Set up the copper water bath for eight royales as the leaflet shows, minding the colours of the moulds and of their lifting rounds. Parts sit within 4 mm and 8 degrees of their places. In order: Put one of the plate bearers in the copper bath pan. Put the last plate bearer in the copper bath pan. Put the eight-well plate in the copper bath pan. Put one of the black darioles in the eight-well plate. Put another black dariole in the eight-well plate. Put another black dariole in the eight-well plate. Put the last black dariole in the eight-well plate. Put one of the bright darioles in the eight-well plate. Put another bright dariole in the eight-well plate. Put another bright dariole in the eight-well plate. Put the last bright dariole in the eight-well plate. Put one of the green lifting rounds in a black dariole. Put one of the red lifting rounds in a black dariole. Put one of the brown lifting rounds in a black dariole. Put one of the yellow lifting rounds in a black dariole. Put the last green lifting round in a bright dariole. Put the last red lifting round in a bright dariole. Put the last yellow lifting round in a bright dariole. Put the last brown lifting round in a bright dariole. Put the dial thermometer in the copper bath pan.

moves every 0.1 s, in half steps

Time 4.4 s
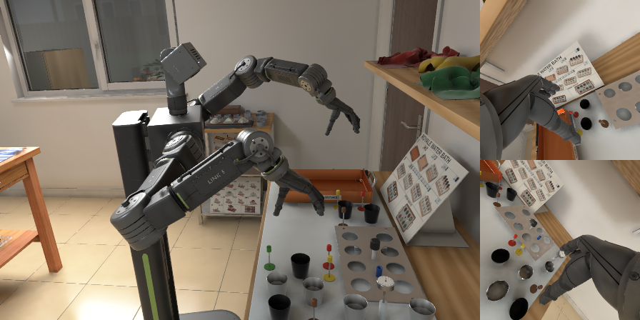C520 R528597441500600500600500510080t513490603i518589604m503590605r489590602l476588586e441586420 L578578535500600500400500490080t513510603i518411604m503410605r489410602l476412586e507533593

R496498502 L496498502
hold
Li501500500r500509501l500502501
R499498502 Lm501500500r500536496l502520506
Li502500500m502500500r502553473l505545497
Lr502543457l506551473
Lr502519463l503531461
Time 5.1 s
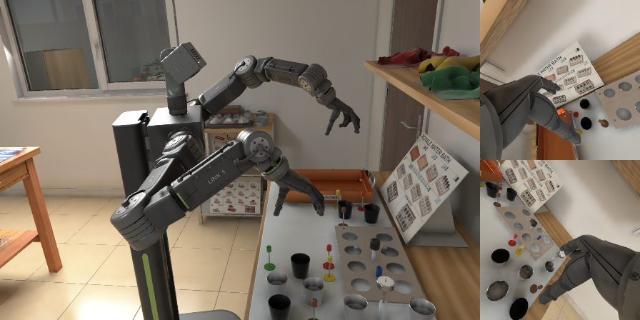C520 R528597441500600500600500510080t513490603i518589604m503590605r489590602l476588586e441586420 L578578535500600500400500490080t513510603i520411604m505410605r491464577l481458582e506533593

Ll502510471
hold
Lr500500496l501500495
Lr500499497l500499497
Ri501500500r500491501l500498501
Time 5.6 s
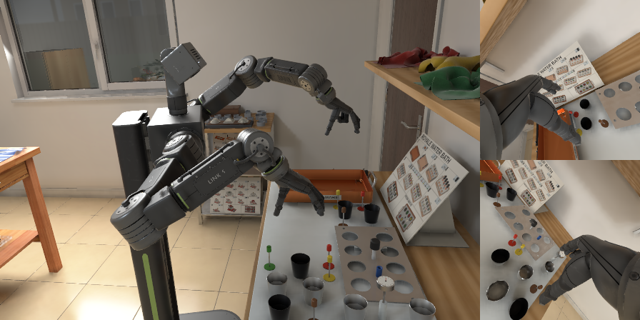C520 R528597441500600500600500510080t513490603i518589604m503590605r489590602l476588586e441586420 L578578535500600500400500490080t513511603i520411604m505410605r491466557l482467551e506533593

Rm501500500r500464495l502480506 Lr500500499l500500499
Ri502500500m502500500r502447473l505455497
Rr502458456l506449473
Rl503469461
Rl502491469
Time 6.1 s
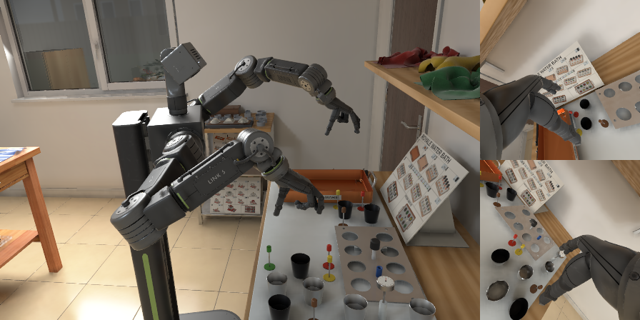C520 R528597441500600500600500510080t513490603i520589604m505590605r491534563l482532564e441586420 L578578535500600500400500490080t513511603i520411604m505410605r492466556l482467550e506533593

Rl500500489
Rr500500496l501500496 Li500501500
Rr500500498 L498504511500498500500t500494501i500509501m500506500
Rr500500498 L495510521500494500500t500489501i500514501m500512500e509512518
Rr500500498l500500499 L494524544497486501500t500489501i500514500m500512500e506506533
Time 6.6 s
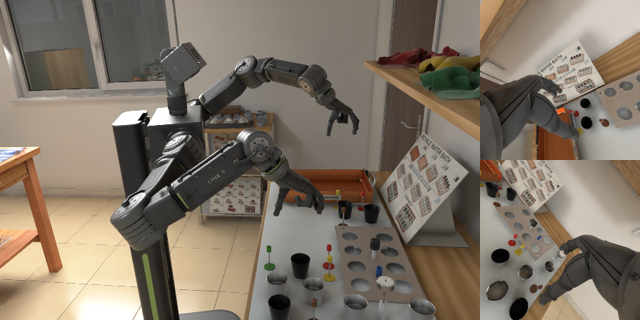C520 R528597441500600500600500510080t513489603i520589604m505590605r491533557l482533551e441586420 L578579537500600500401500488069t513503604i520423605m505419605r492466556l482467550e507534594

L493540570496478502500t500488500i500512500m500512500e502502550
Rr500500499 L493556596495470504500t500488500i500512500m500512500
L489566616497464505500t500488500i500512500m500512500
L488570625496460507500t500488500i500511500m500512500
L487572626496458507500t500489500i500505500m500510500
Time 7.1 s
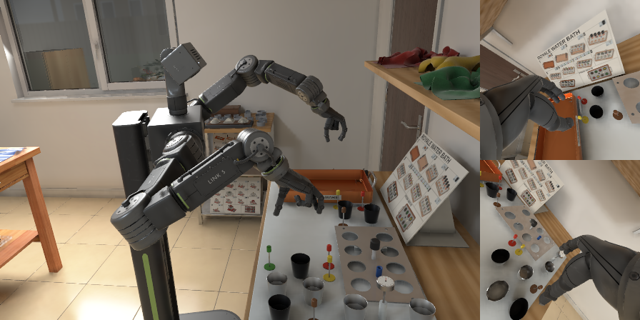C520 R528597441500600500600500510080t513489603i520589604m505590605r491533556l482533550e441587420 L577591557498600497406497467033t513485605i520441605m505438605r492466556l482467550e507534607

L489574628496458507500t500495500i500503500m500505500
L487576629496458507500t500497500m500503500
L487576629497458505500t500497499i500503499m500503499
L487576629497458505500t501485496i499508498m500508497r500500498l500500498
L487576629497458505500t500496500i500502500m500502500r500500499l501500500e493526560
